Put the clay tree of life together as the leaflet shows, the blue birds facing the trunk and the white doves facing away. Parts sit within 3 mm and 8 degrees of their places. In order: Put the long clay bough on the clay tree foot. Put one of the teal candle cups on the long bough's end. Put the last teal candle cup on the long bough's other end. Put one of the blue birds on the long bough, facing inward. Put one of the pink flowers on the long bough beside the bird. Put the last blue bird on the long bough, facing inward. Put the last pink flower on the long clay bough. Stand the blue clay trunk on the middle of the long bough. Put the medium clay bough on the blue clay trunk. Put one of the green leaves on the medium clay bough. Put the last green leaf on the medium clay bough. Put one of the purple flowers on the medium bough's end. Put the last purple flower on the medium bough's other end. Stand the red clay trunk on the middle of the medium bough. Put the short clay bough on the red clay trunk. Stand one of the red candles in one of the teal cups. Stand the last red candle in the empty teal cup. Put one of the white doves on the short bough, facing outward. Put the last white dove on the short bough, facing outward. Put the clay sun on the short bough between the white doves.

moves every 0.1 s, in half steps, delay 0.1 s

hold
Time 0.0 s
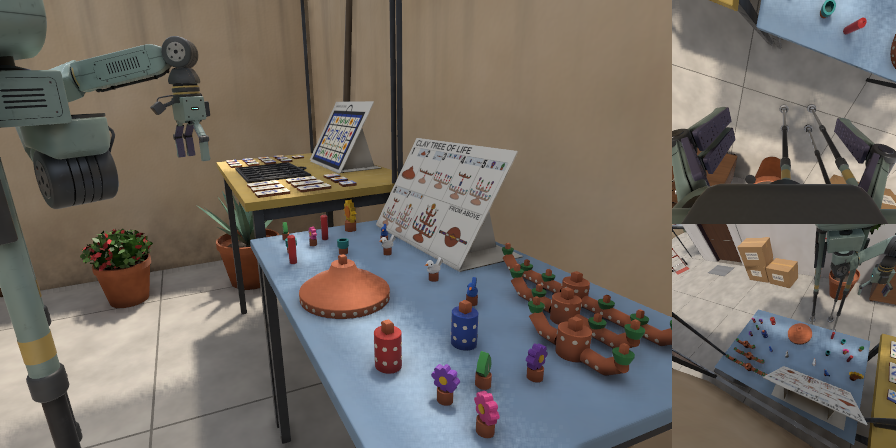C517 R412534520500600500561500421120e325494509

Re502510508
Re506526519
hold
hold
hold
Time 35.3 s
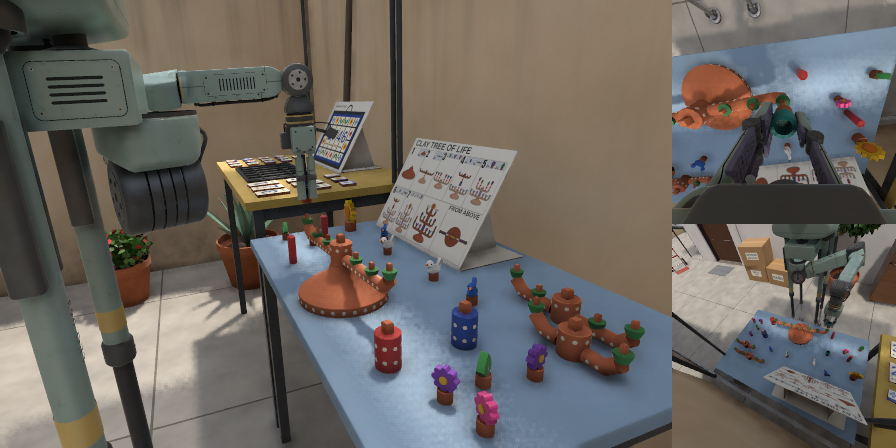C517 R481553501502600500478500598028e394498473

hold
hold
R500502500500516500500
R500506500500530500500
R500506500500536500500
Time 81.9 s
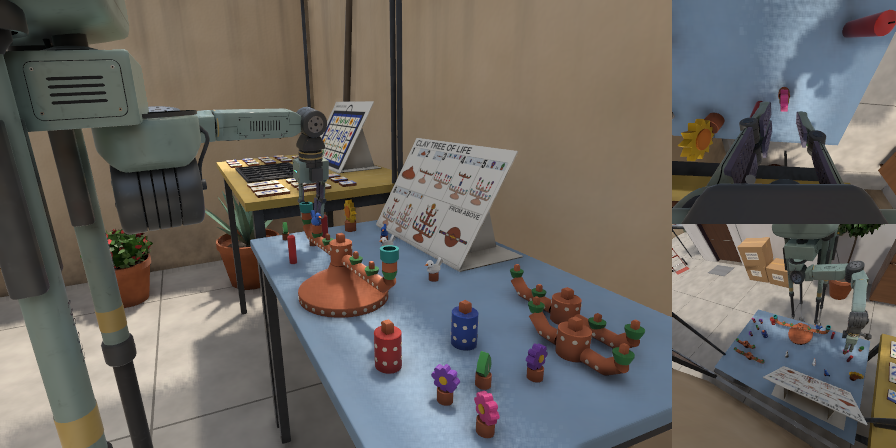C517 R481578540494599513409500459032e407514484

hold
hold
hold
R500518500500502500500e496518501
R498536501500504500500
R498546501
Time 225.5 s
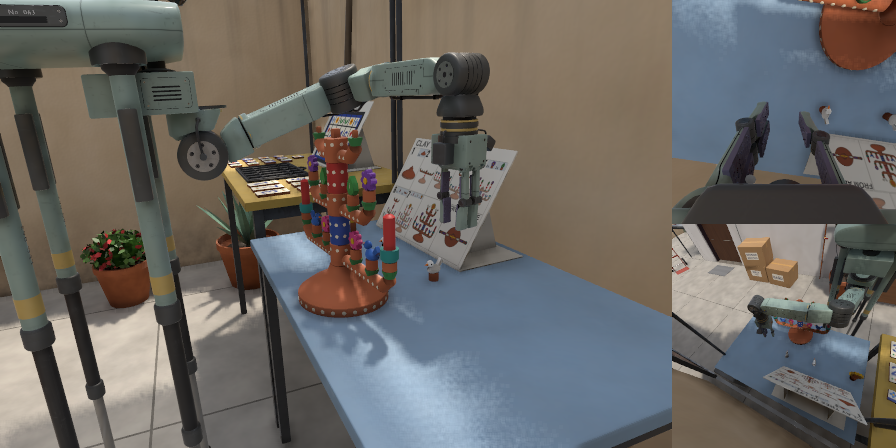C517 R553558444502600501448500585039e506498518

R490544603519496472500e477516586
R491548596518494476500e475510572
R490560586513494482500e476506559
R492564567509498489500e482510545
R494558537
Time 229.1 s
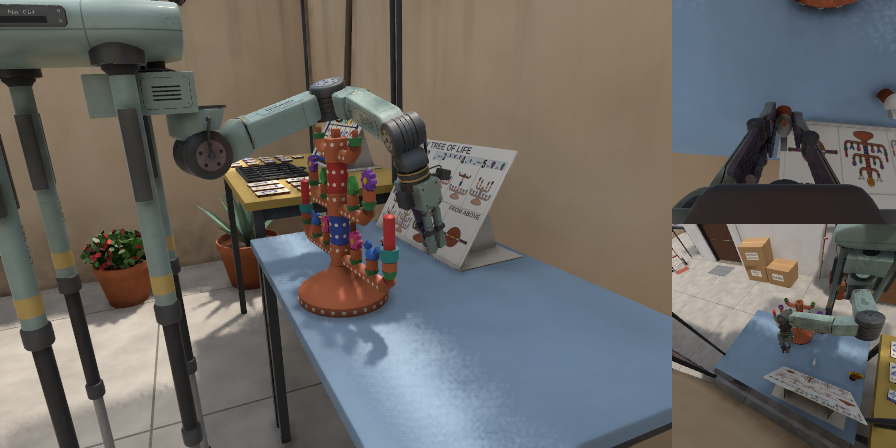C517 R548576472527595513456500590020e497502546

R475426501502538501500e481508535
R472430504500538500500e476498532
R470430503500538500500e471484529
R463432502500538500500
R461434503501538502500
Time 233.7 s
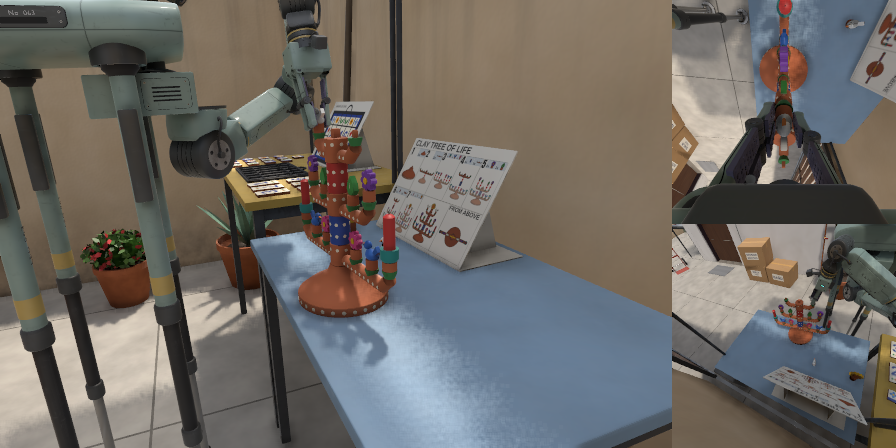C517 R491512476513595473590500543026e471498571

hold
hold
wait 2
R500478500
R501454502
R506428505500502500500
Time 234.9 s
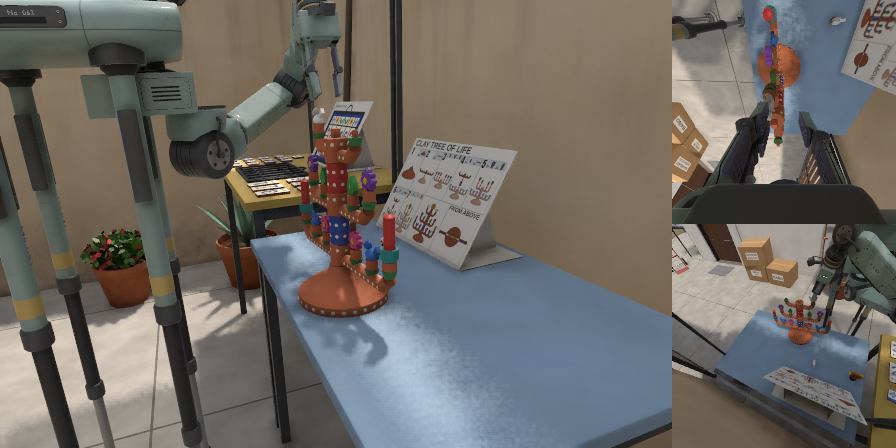C517 R499498483510595472594500534038e471494569

R552544551502538499500e476518524
R553546553501538498500e476514519
R552546551499536498500e480510516
R552548551500538500500e493516510
R547554547500538500500e498514507
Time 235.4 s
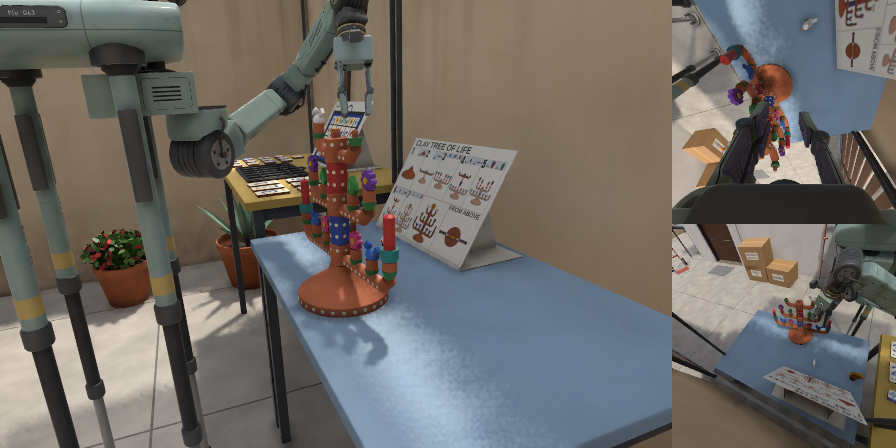C517 R514509498500595470600500501038e465499575

R543562542501538498500e495508506
R538568537501538498500e497508505
R532572532501538498500e503514503
R527578528500538500500e507516502
R524580524500538500500e505516503
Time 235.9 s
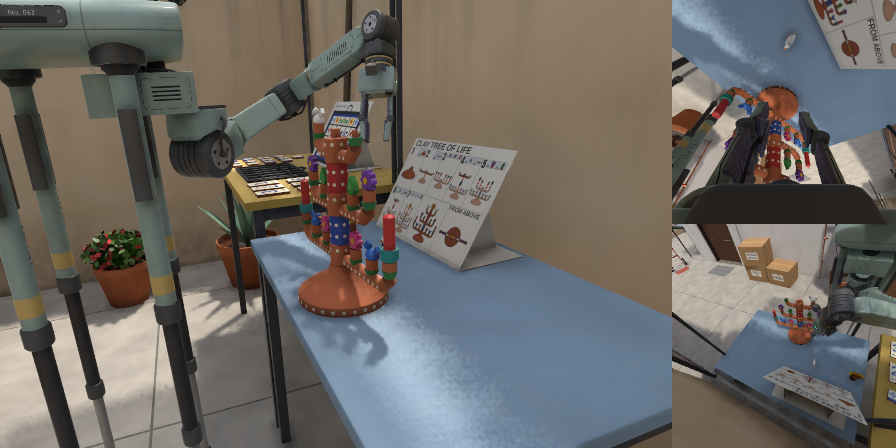C517 R524526509490595472594500466038e465503577

R518580520499538498500e506512500
R515584516501538498500
R512586513501538498500e518532499
R511586509500538500500e514520498
R509590510500538500500e517522495
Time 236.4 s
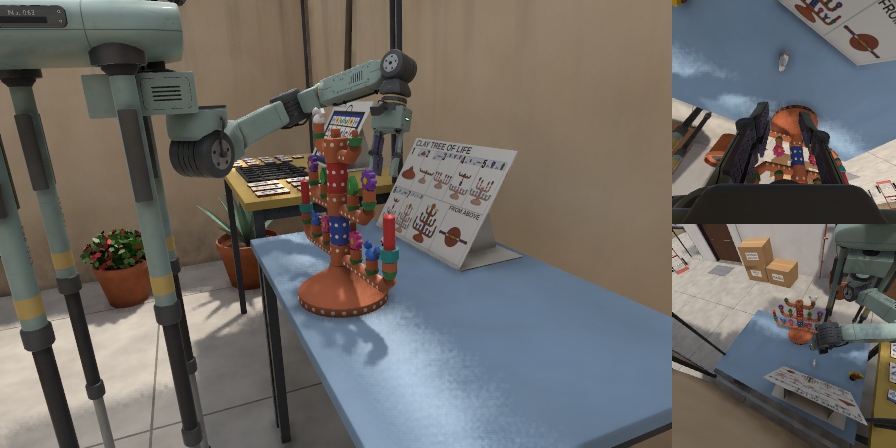C517 R529548514481595477577500436038e468509577

R505592509500536500500
R504594505501528498500
R502590501501518498500
R500574500
R500548500500502500500
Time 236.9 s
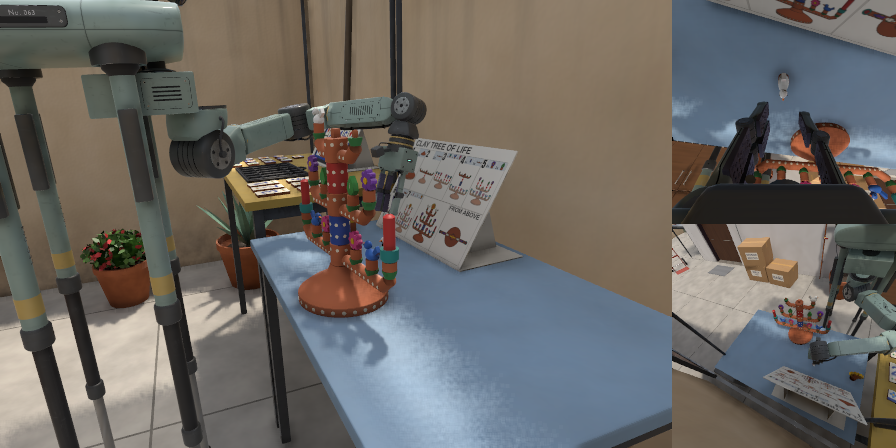C517 R531572515475595483556500417038e471519577

R501524502
hold
hold
hold
R498522501
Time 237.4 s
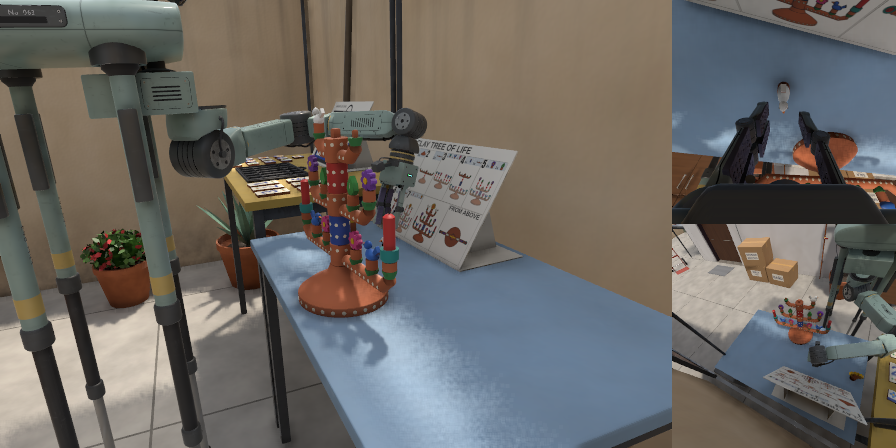C517 R531579515475595483555500416038e472523577

R498548501501500498500
R498564501
R500562500
R500554500
R500536500
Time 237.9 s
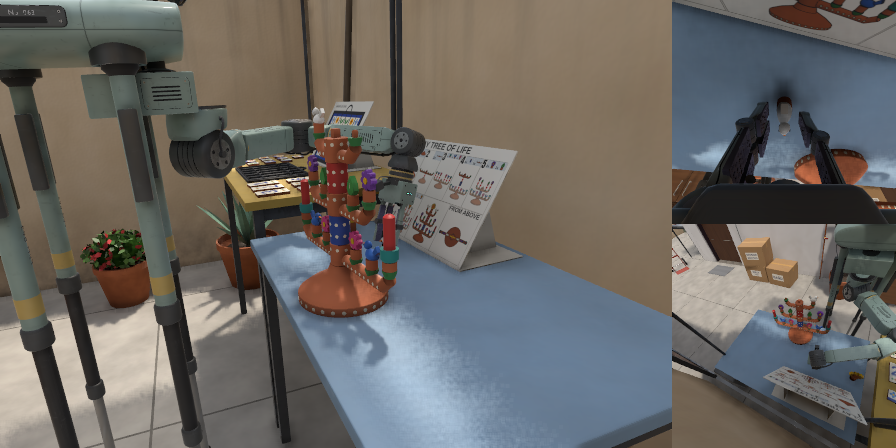C517 R531592516476596484555500416038e471528577

R500516500
R500504500
hold
R500500500500500500472
hold
hold
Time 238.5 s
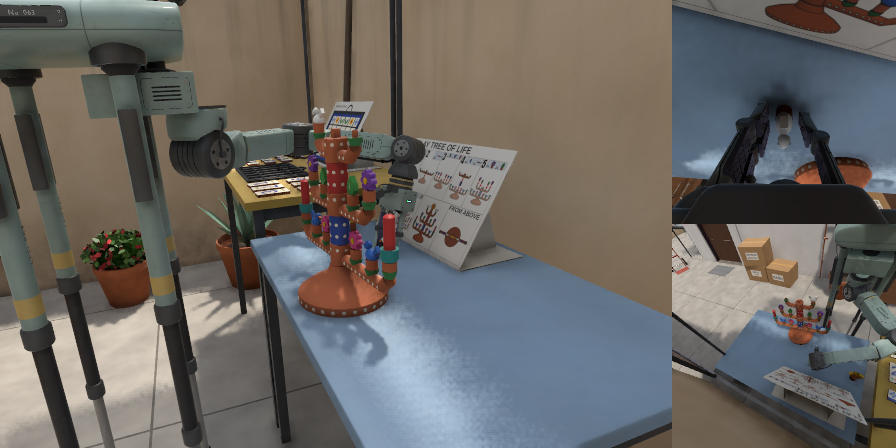C517 R531595516476596484555500416037e472531577

hold
hold
hold
hold
hold
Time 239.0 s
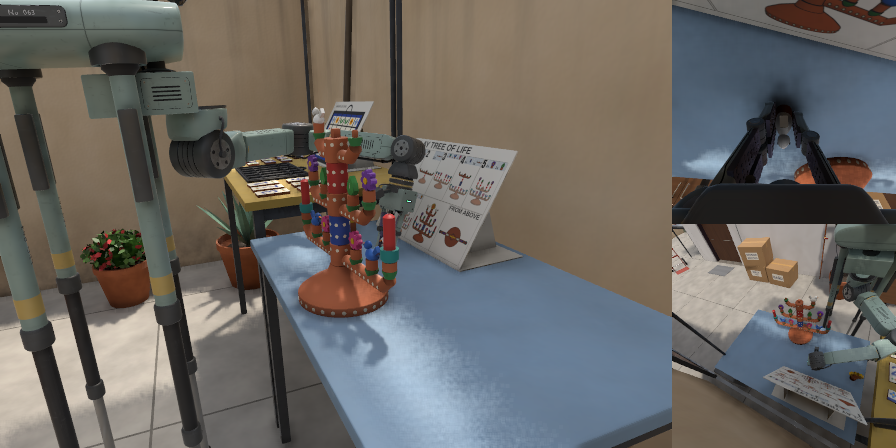C517 R531595516476596484555500416021e472531577

hold
hold
R500480500
R499456498500498500500
R500430492500494500500
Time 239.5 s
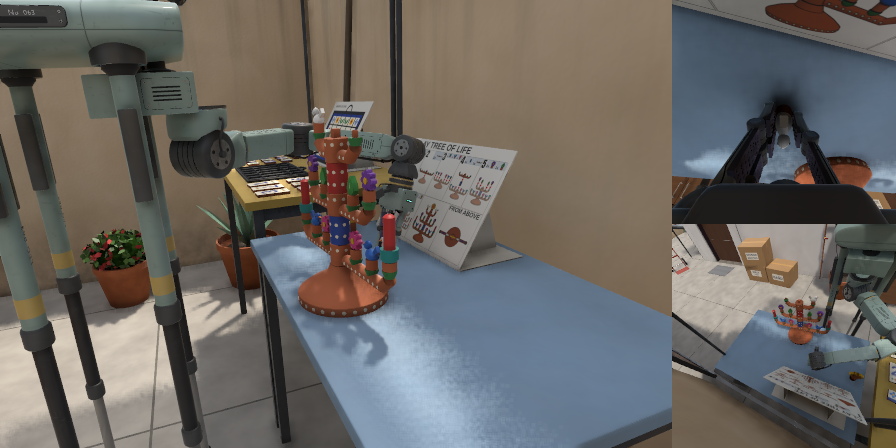C517 R531594516476596484555500416020e471530577

R499412484500488500500
R497406470500478500500
R496408459500470500500
R498410451498464501500
R498416444498462501500
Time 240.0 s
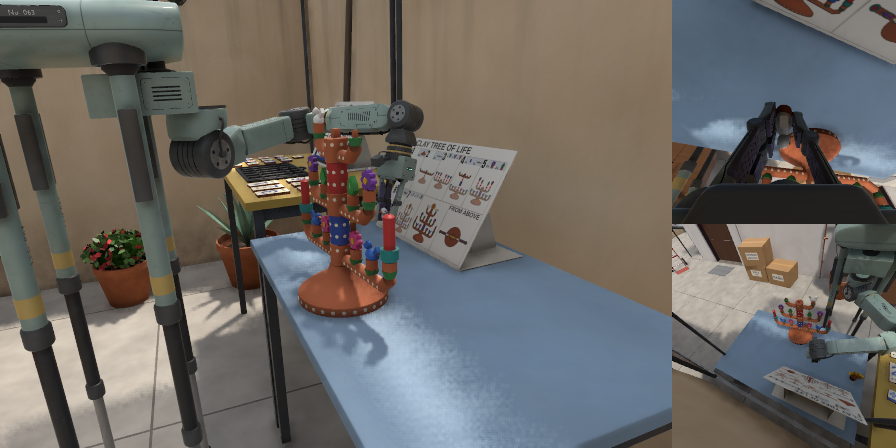C517 R530572510479596481567499426020e471519577

R497422438498464501500e506444484
R496424435500464500500e508442479
R495428433500464500500e510446476
R494430431498462501500e509448474
R493430431498462501500e509450472
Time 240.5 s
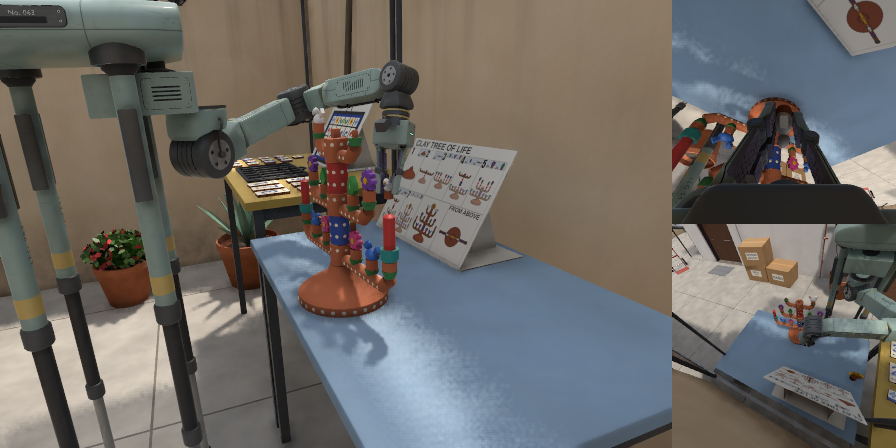C517 R529551493487596475588499452020e473504572

R491430434498464501500e516472475
R489428432498464501500e526488474
R485430436500462500500e529490471
R482430437500462500500e528488469
R479428435500464500500e531488464
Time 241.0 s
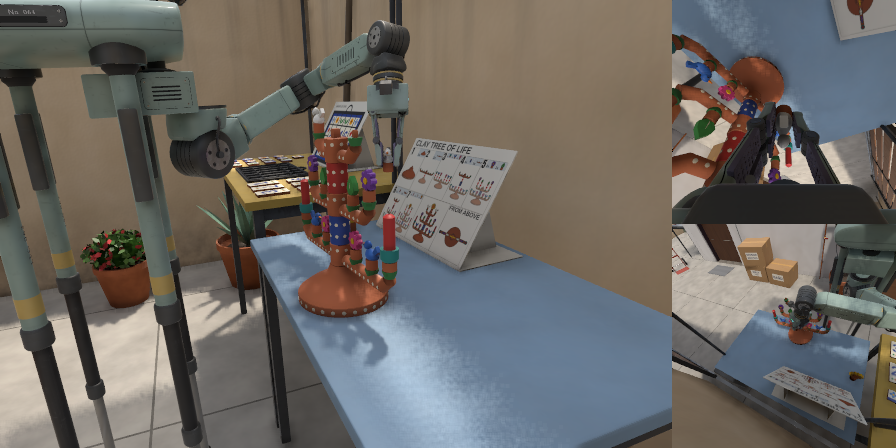C517 R527532475496596472599499485020e478496564

R475428436498464501500e529482458
R471430438498462501500e527478457
R468430441500462500500e528476452
R464428442500464500500e526470447
R462430440500466500500e524470441
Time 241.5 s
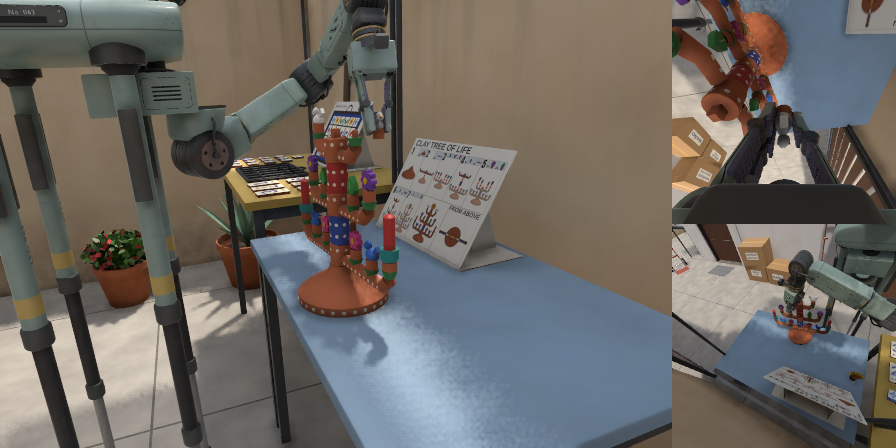C517 R519513459506596472598499520020e486491553

R459432437500468500500e517460437
R459452437500478500500e521472438
R463478444500488500500e520486448
R478508467498494501500e514502475
R492526488
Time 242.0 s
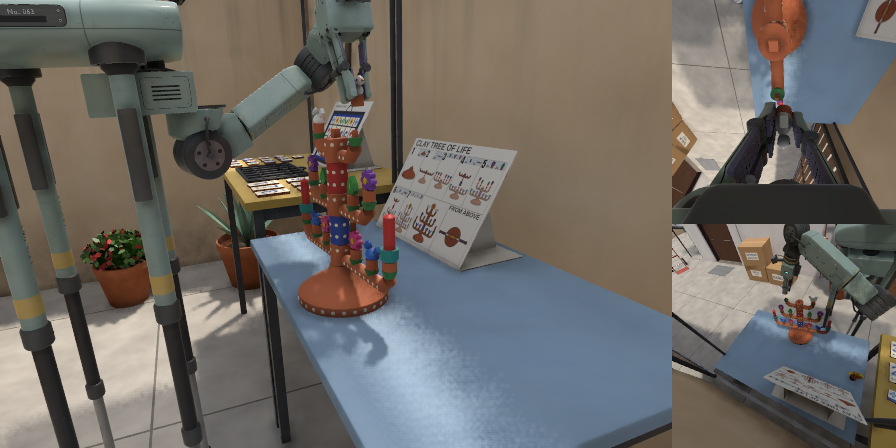C517 R510499444513596474591499541020e492483537

R498522501
hold
R500500500
hold
R500502500
R502514501
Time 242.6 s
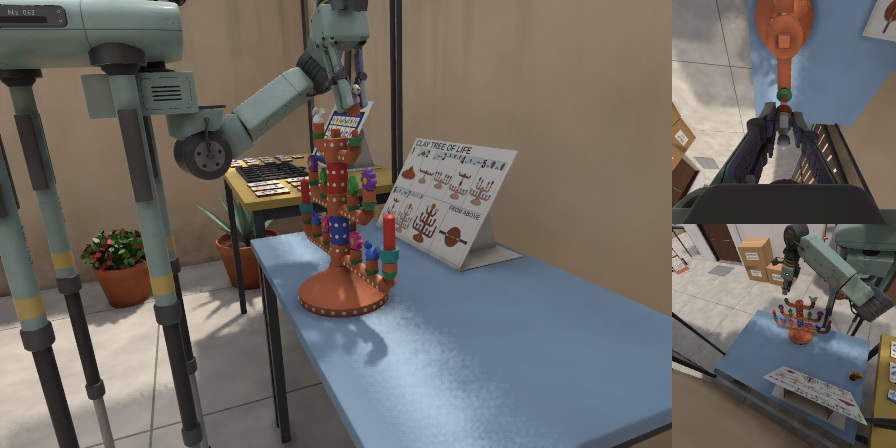C517 R508502441513596474590500543020e492485538

R502526501500498500500
R502528501
R500524500
R500518500
R500514500
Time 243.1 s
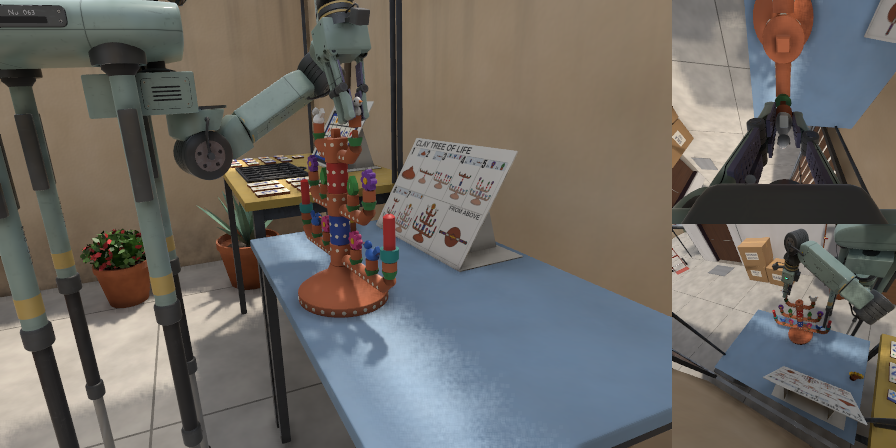C517 R508508441513596474590499544020e493487539

R501512502
R501512502
R500512500
R500510500
hold
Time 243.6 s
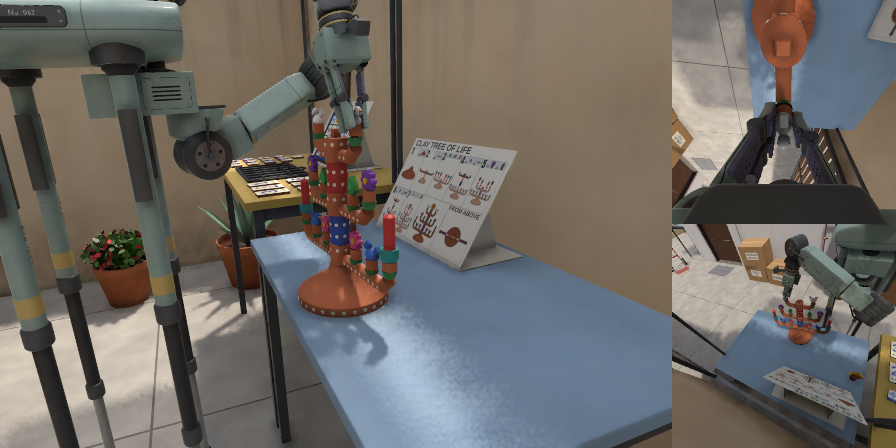C517 R508511442513596474590500544020e493489540

hold
R500502500500500500518
hold
hold
hold
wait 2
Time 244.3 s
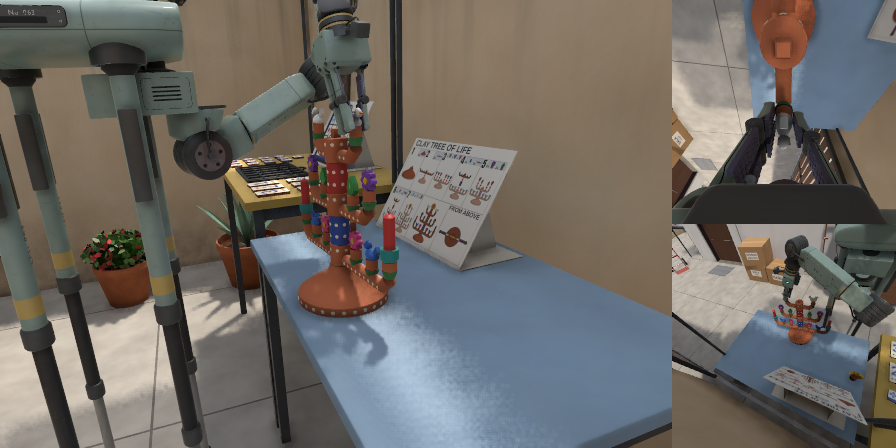C517 R508512442513596474590500544023e493489540

hold
hold
hold
hold
R500478500
R499452502
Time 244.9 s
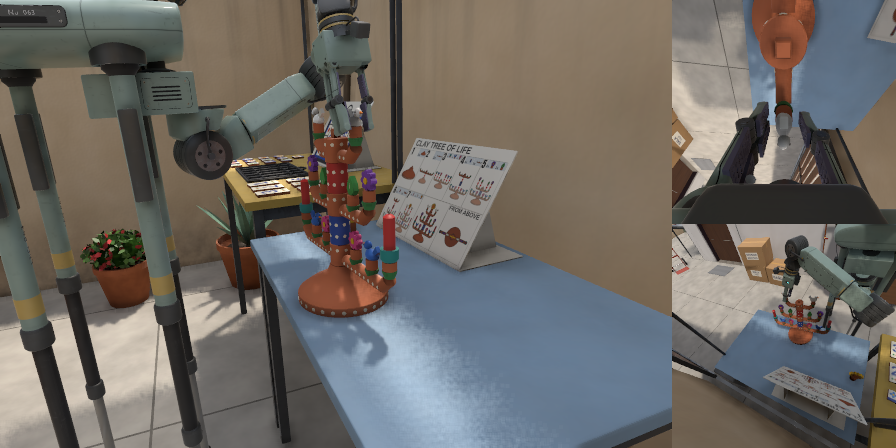C517 R508512442513596474590500544038e493489540

R499426511
R503418524502500501497
R507450558505500503500
R510496591507502504500e484524553
R511532609512502505500e486544567
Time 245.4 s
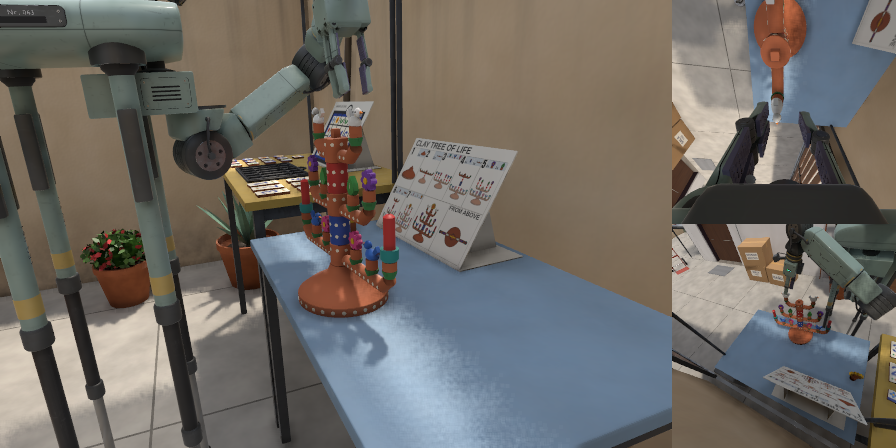C517 R509496450512596476590500543038e490483540

R511546609515502508500
R509552604519502509500
R509554602519502509500e455514561
R507556602519502509500e445504562
R505554605519502509500e438496558
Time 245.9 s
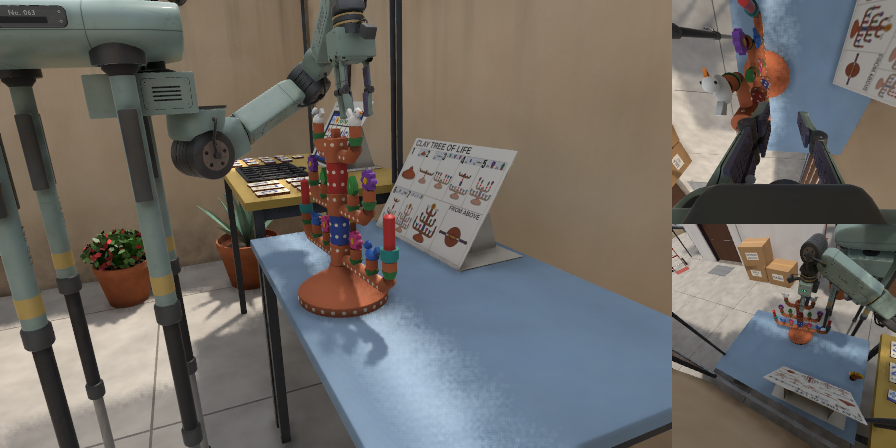C517 R512507475506599487591500542035e483492557

R505554603519502509500e440500551
R505554603519502509500e436494546
R502552601519502507500e443502541
R499552604519504507500e440500538
R497554603519504507500e439496532
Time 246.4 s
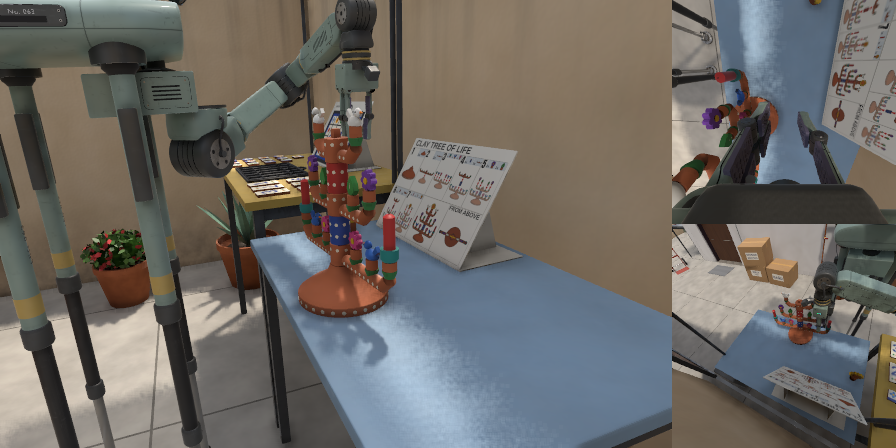C517 R513523505498600505592500539035e467493571

R497554603519502507500e446504528
R494552602519502507500e447500524
R494552602519502507500e445492518
R492552602521502506500e449498519
R492552600519502507500
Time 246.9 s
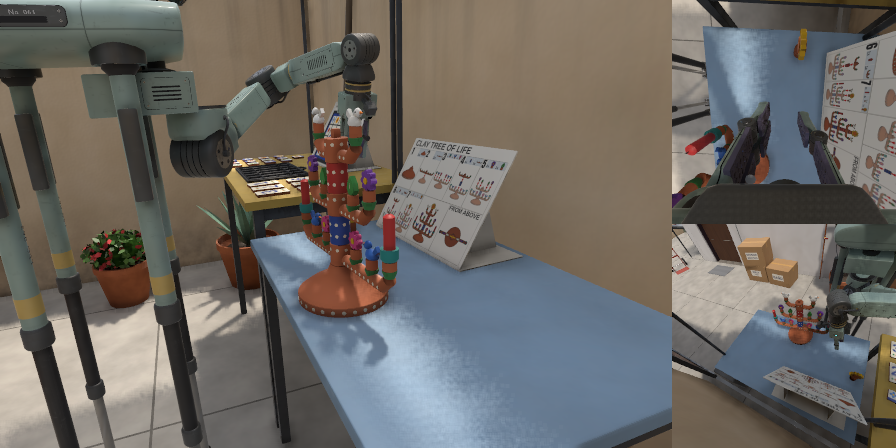C517 R511537533491597522593500537035e451493579

R492552600519502507500
R492554602519502507500
R493556598518504505500e460492505
R494562595516502504500e461488503
R494566579511502503500
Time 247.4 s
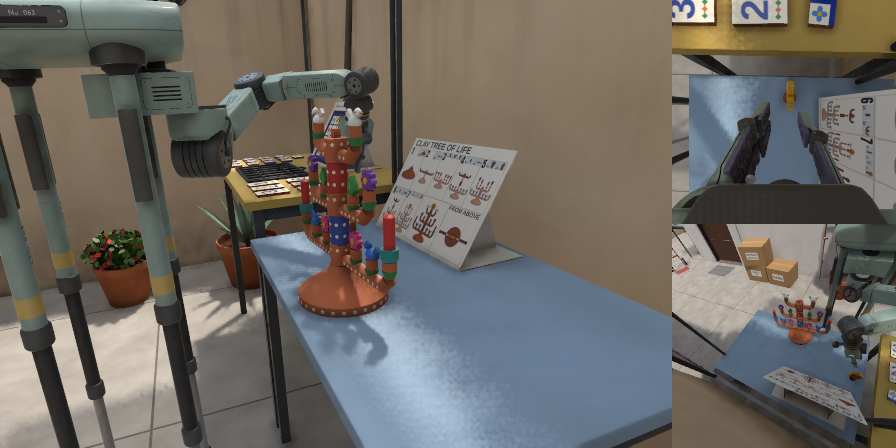C517 R509552560485592537594501535035e441496583

R496572566
R500564535
R499546511
R501524498
R501508498502500499500
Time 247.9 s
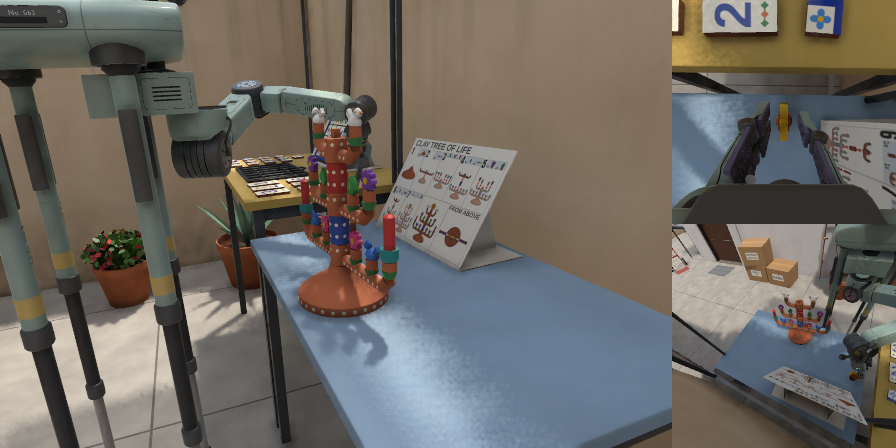C517 R508567571484590540594501535035e437501586

hold
hold
R501528498501500498500
R503556495
R501578496
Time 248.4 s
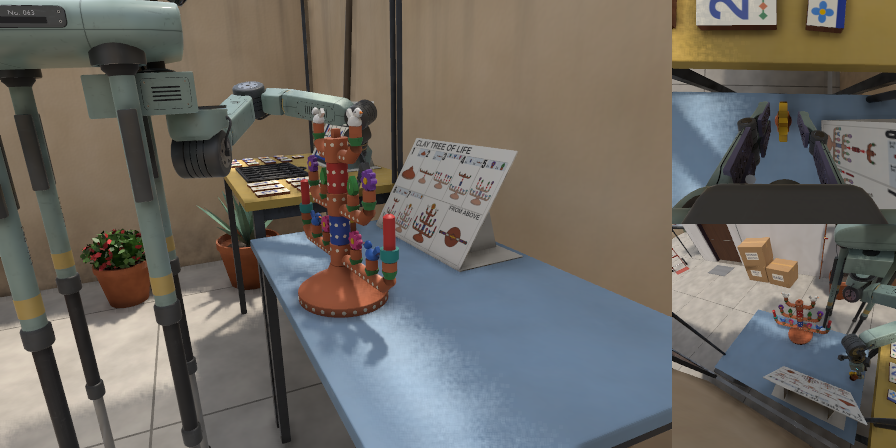C517 R508570571485590541594500535035e438502586

R501578498
R500562500
R500542500
R500520500
hold
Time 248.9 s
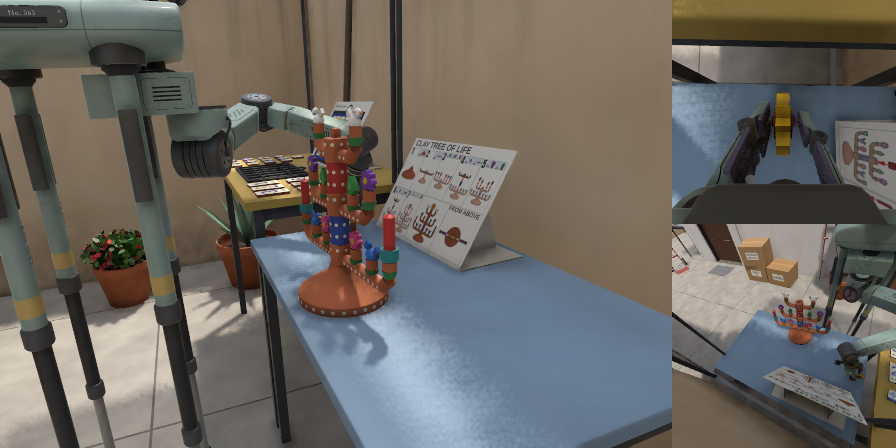C517 R508588570485590542594499535035e441510588

hold
R500500500500500500474
hold
hold
hold
hold
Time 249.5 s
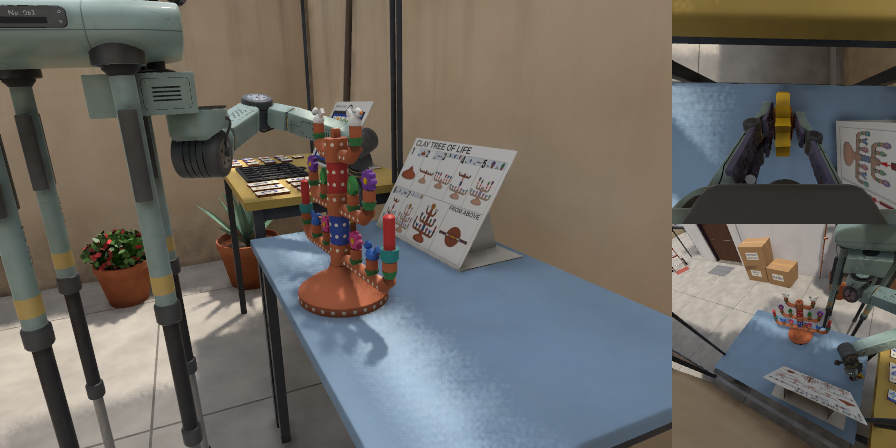C517 R508588570485590542594499535027e441510588

hold
hold
hold
hold
hold
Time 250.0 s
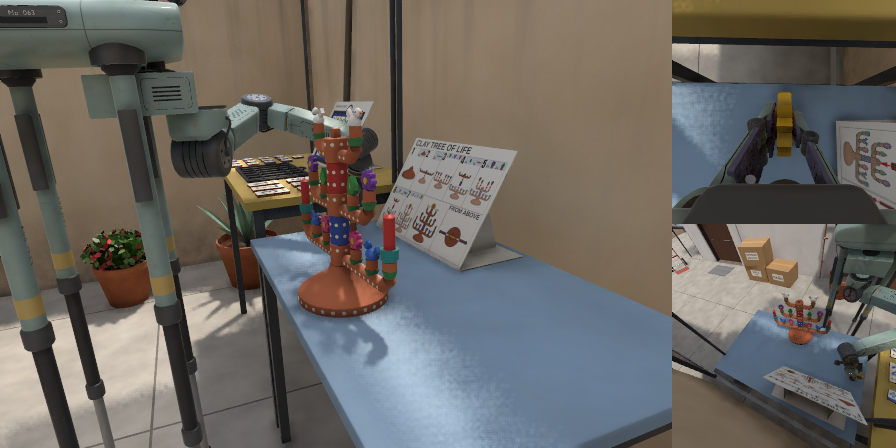C517 R508588570485590542594499535020e441510588

R500478500500502500500
R499452498500504500500
R500422494502510499500e484464494
R500406487500520500500
R503410482500530500500
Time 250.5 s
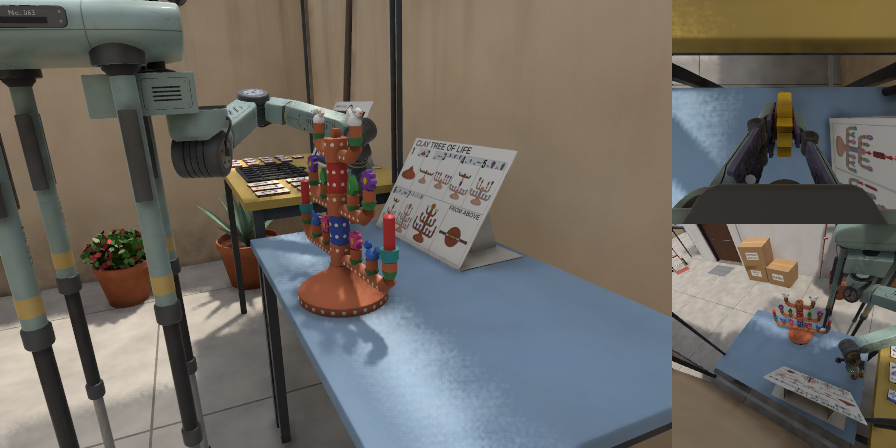C517 R508579570487590542595499531019e439506587

R504420478500536500500
R505432474501538502500
R504444472501538502500
R503450468500538500500
R503452466500538500500
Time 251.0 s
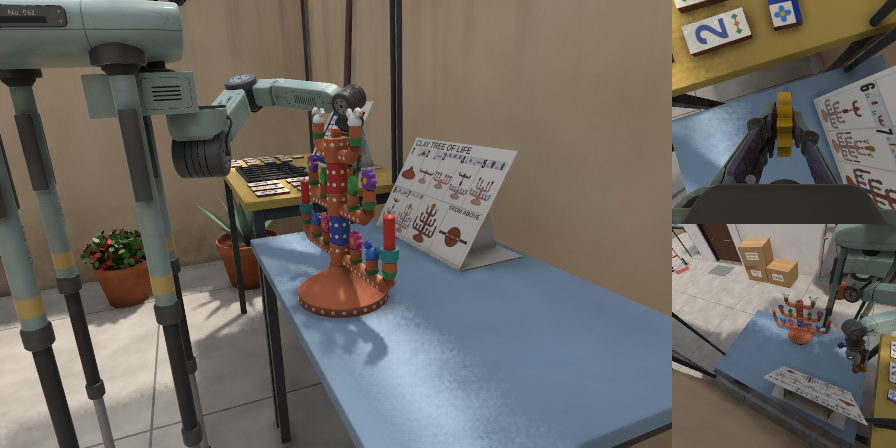C517 R509559563501590544600499500019e433496585

R504454463500540500500
R505458461500540500500
R506460457500540500500
R505462453500538500500
R504464451500538500500
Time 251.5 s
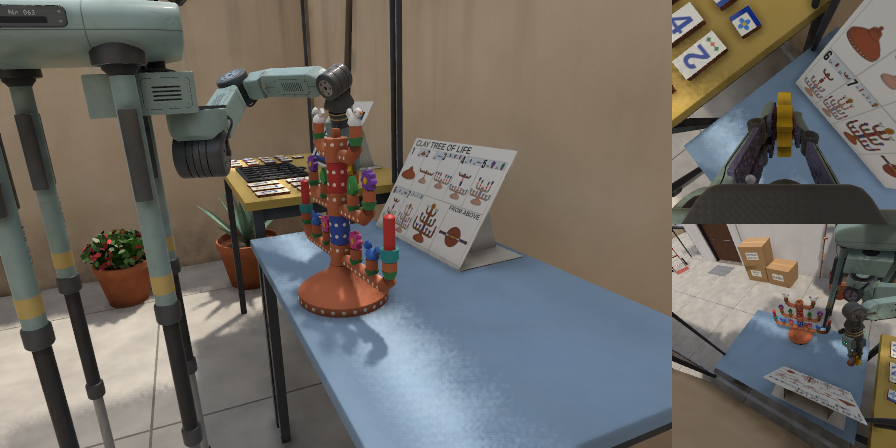C517 R510547553517590541593499464019e429493584

R504466451500540500500
R506466450498540501500
R506468450498538501500
R504468451500538500500
R504468449500540500500
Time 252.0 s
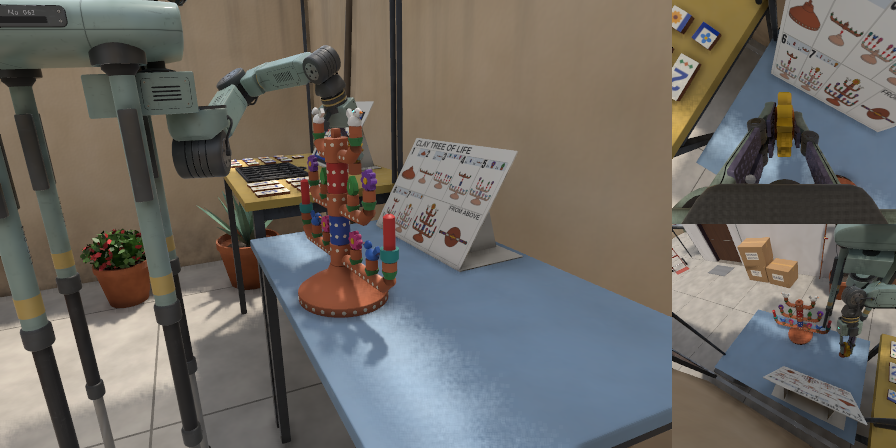C517 R512538540530590532575499433019e430493584

R506468448500538500500
R506468450500538500500
R504468451500540500500
R504466449498540501500
R504466449500538500500
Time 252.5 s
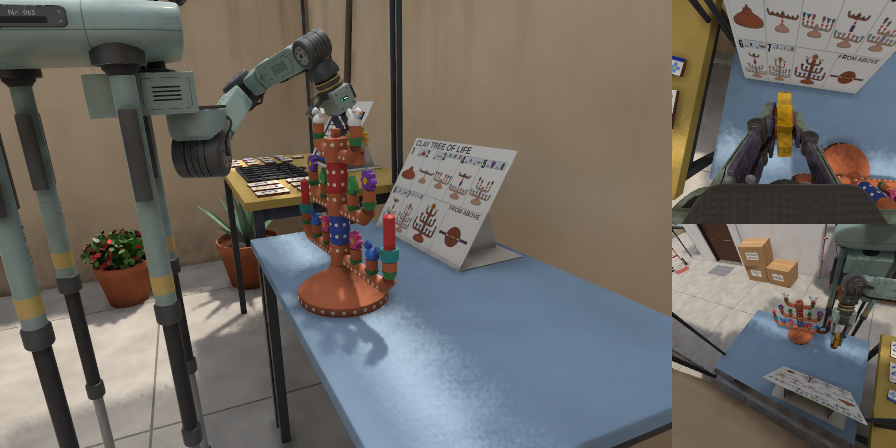C517 R513529527540590520546499411019e434495584

R501466448500540500500
R500468450500540500500
R500468450498538501500
R499468448500538500500
R498468449500538500500
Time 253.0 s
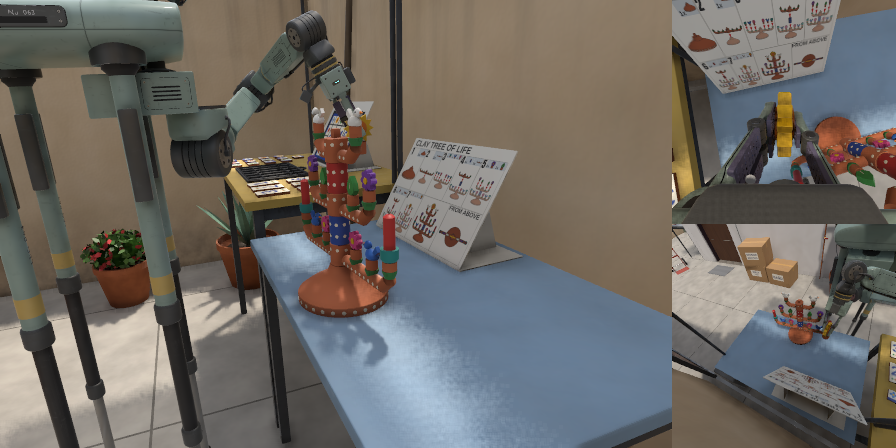C517 R513520513544590504511499401019e442496583

R496466449500540500500
R496466451498540499500
R494466450498540501500
R493466448500540500500
R491466448500540500500
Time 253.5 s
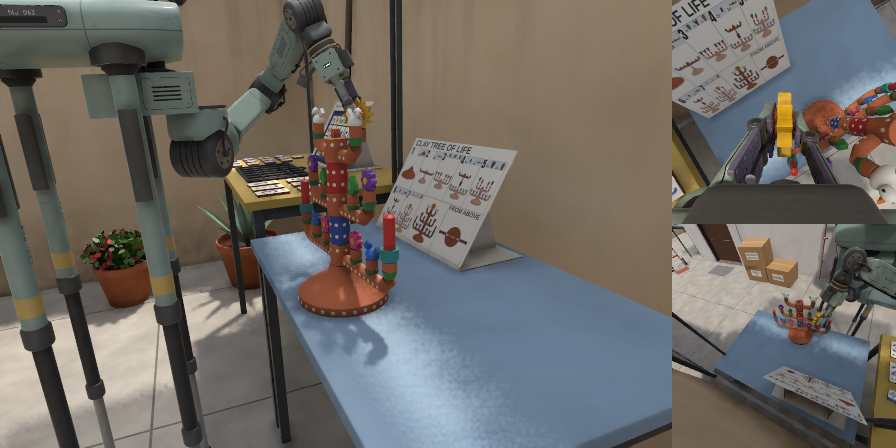C517 R512512500542590488476499403019e452497580

R489468449500538500500
R490468451500538500500
R488466451499540498500
R485466450498540501500
R486468452500538500500
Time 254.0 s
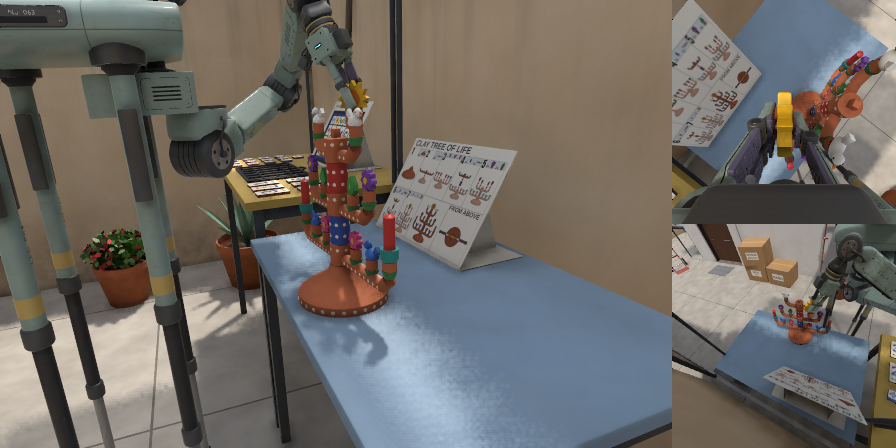C517 R510503486536590474443499418019e464496575

R485468450500538500500
R483466449500538500500
R478462440498540501500
R475462430498538501500
R473474420499530498500
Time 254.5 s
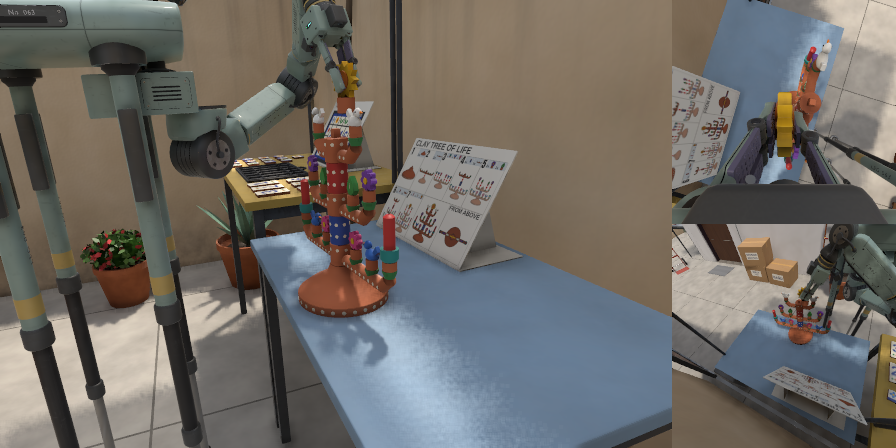C517 R505494472524590463418499443019e476494565

R474492424499520498500
R484514451
R496528485
R500524500498500501500
hold
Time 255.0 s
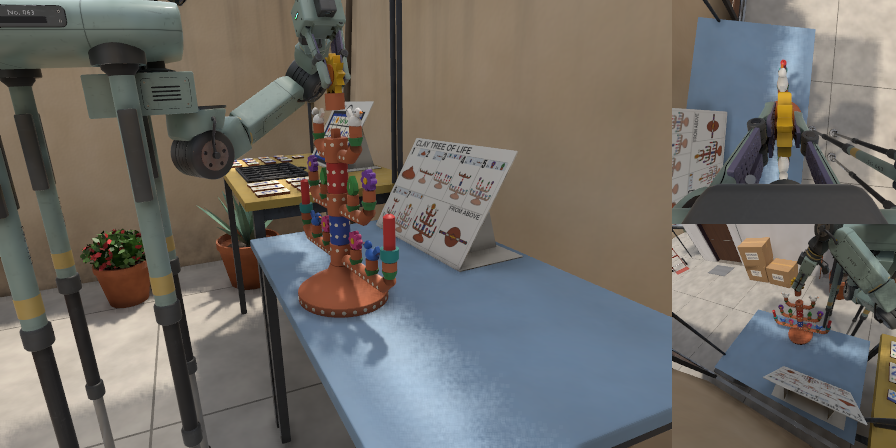C517 R500494457518590460410499457019e483491556

hold
hold
R500514506e492502509
R498526509502498501500e492508515
R498528507
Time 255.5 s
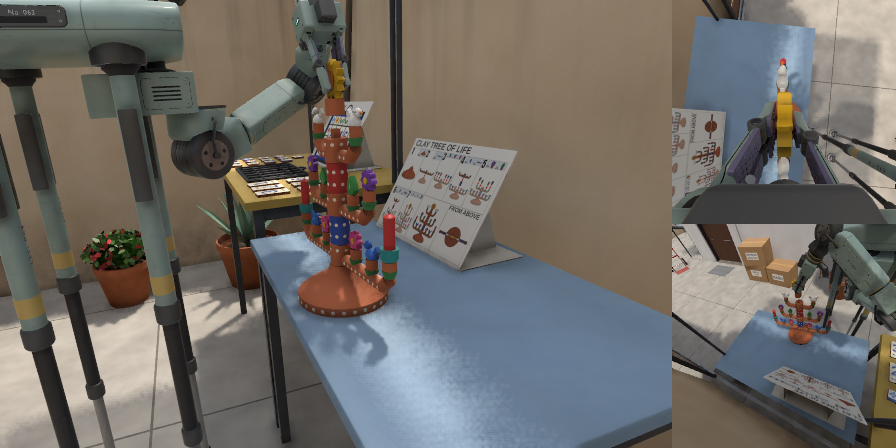C517 R500495458518590459409499458019e483492557

R499520502500500500500
R500516500
R500514500
R498516501
R498518501
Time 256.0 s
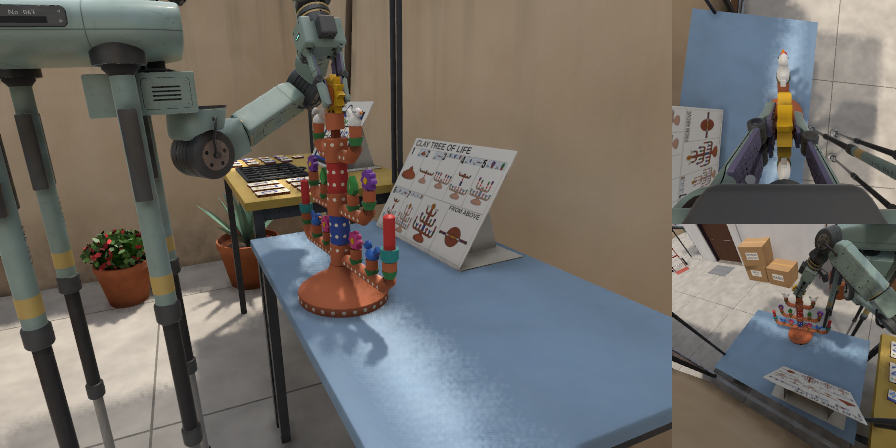C517 R500502459518590460410499457019e483495559

R498516501
R500512500
R500506500
hold
hold
